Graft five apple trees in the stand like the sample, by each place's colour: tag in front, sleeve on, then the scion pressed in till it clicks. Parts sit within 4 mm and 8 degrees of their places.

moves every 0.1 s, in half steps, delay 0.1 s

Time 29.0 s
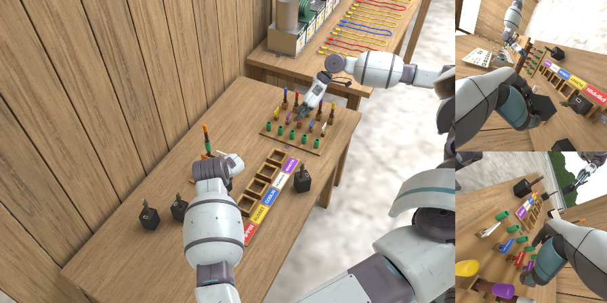C548 R561786563460589524449500414050t522510653i522606655m508554592e695728530 L482744443464588530435499424044t522477653i530413655m505413655e492701298

L571568584502488501500t500476495m501509497
L569586577501488498500
L564586573501488498500
L559590567502488501500
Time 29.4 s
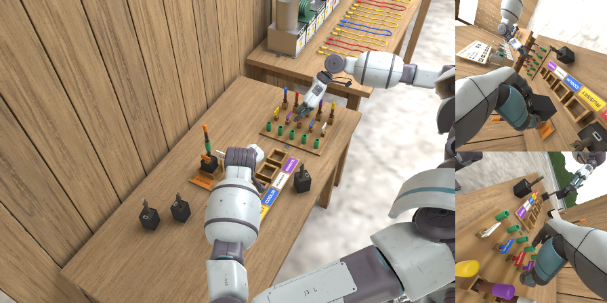C548 R561786563460589524449500414050t522510653i522606655m508554592e695727530 L500759463462589526443500418044t521477653i530413655m506413655e491717320

L553586559502490501500
L538572542
L521554524
L508536509
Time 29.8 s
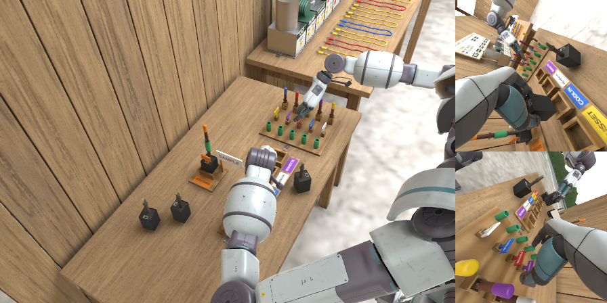C548 R561786563460589524449500414050t522510653i522606655m508554592e695727530 L509774474460588525448500415044t521477653i530413655m506413655e494727329

L503522500500500500500
L500510497
hold
L500502500
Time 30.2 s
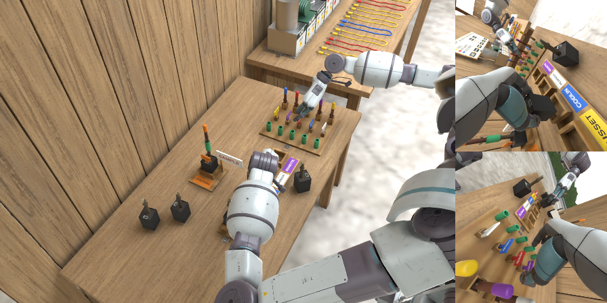C548 R561786563460589524449500414050t522510653i522606655m508554592e695727530 L510779475460588525448500415044t521477653i530413655m506413655e496731330

hold
hold
hold
L503508502
L505516507498500499500
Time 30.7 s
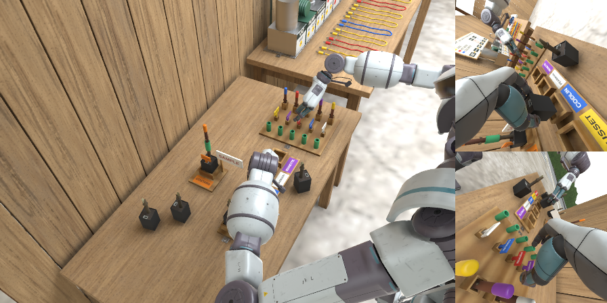C548 R561786563460589524449500414050t522510653i522606655m508554592e695727530 L510780476460588525448500415044t521477653i530413655m506413655e496731330

R500500500 L503530505
L500540503
L500546500
L500542500e506512499
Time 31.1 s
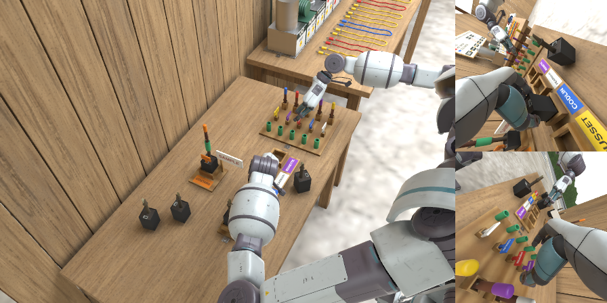C548 R561786563460589523449500414050t522510653i522606655m508554592e695727530 L511788476461589524448500415044t521477653i530413655m506413655e498734331

L500532500
L501520498
hold
Lt502476495
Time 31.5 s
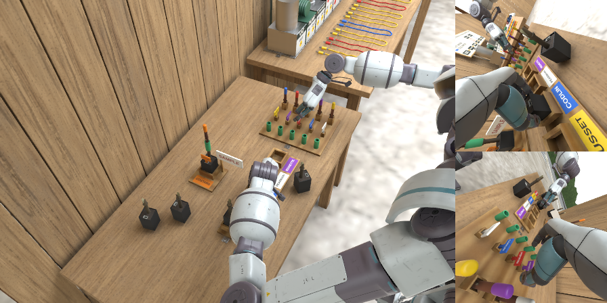C548 R561786563460589524449500414050t522510653i522606655m508554592e695727530 L511792476460589524448500415044t521477653i530413655m506413655e499735331

L500502500
hold
R500498500t500499500i500501500 Lt501482497i499512497m500507498
R504490498497502498500t500495500i500505500 Lt500494499i500504499m500502499
R510478497495508493500t500492500i500508500 L500500500t500501500i500499500m500499500
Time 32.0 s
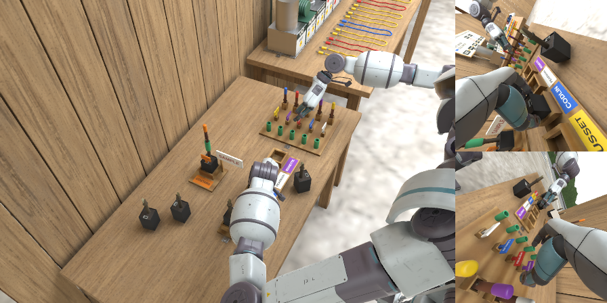C548 R561785563460589523449500414050t522510653i522606655m508554592e695727530 L511793476460589524448500415044t521478653i530413655m506413655e499735331

R518456494488518486500t500489500i500510500
R526436490480526480500t500489500i500511500 Li500499500m500499500
R535414487475532473500t500491500i500509500 Lt501500500i500499500m500499500
R540402485470538467500i500505500 Lt500502500i500497500m500497500
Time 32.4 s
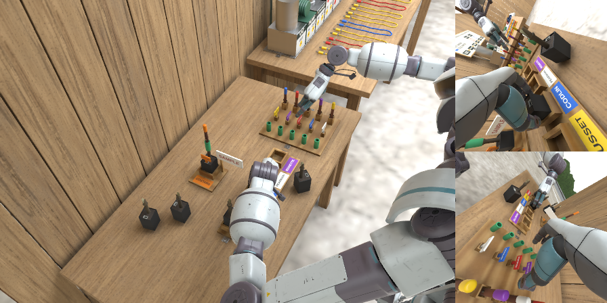C548 R567775561474595518437498423069t522497653i521619655m508554592e697721533 L511792476460589524448500415048t521480653i530411655m506411655e499735331

R544396486467540467500e516430522 Lt500506500i500491500m500491500
R545398487464540472500e519434518 Lt500509500i500488500m500489500
R547398489461540475500e524436511 Lt500509500i500488500m500488500
R547402489459538478500m500500501 L500496500t500509500i500489500m500489500
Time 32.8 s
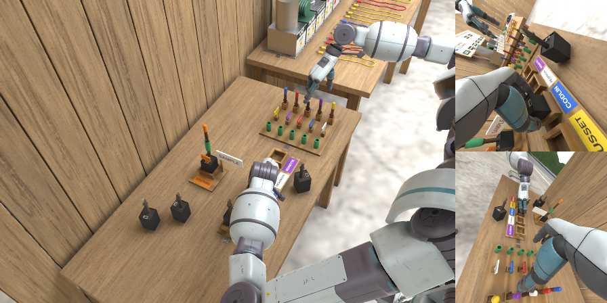C548 R579751556501600495414498448074t522494653i521622655m508554592e703703538 L511793476461589524448500415067t521488653i530400655m506400655e499736331

R542412492461538482500 L504484498t500510500i500489500m500489500
R538436494464536482500 L513474493t500511500i500489500m500489500
R529462495474524487500 L523450487t500511500i500489500m500488500
R522486494485512493500 L532428482t500511500i500489500m500488500
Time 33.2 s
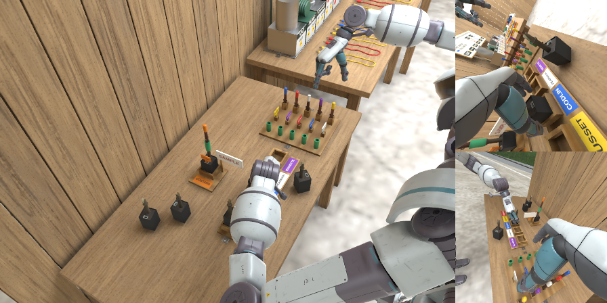C548 R587736554509595470404500471074t522494653i521622655m508554593e709693537 L514786475460589524448500415093t521500653i530386655m506386655e498734330

R512504494 L540406475i500492500
R504508498 L535394472t500503500
R500508500 L495402468498498499500
R499506502 L446420465498494499500
